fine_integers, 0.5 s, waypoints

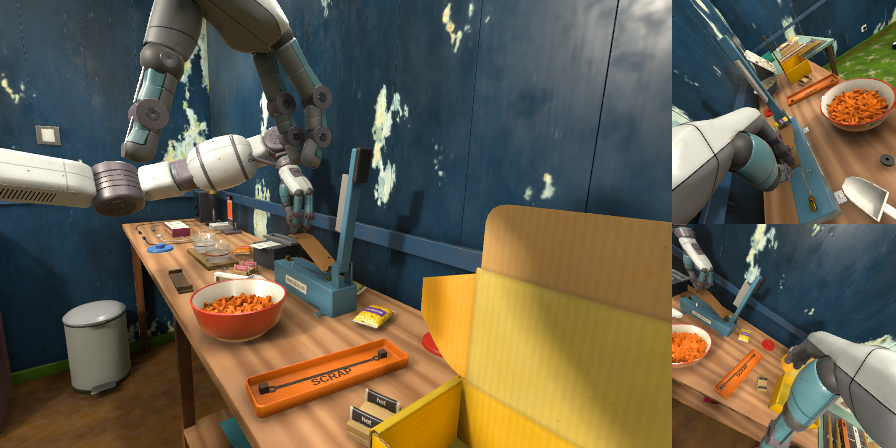R 577 -352 359, 0 0 -100, 100 0 0, 119, tips 21 -14 152, 30 130 154, 6 130 155. L 917 132 173, 0 -1 -100, -8 100 -1, 0, tips 22 -49 153, 34 -65 155, 9 -67 154. Base. Camera 472 -653 345, 58 79 -18, 81 -59 2
57746,-35231,35917,-22214,-22207,-5,11900,2130,-1359,15191,2994,12959,15360,576,13026,15452,91675,13246,17274,-1283,31389,-138,0,2177,-4887,15265,3374,-6547,15487,878,-6731,15381,0,0,0

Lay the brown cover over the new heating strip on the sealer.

57752,-35175,35886,-22195,-22185,78,11900,2125,-1352,15193,2997,12958,15361,572,13026,15452,91526,14266,16319,-1305,31422,-150,0,2457,-6494,14667,3170,-5732,15119,761,-5961,14978,53,14,-1
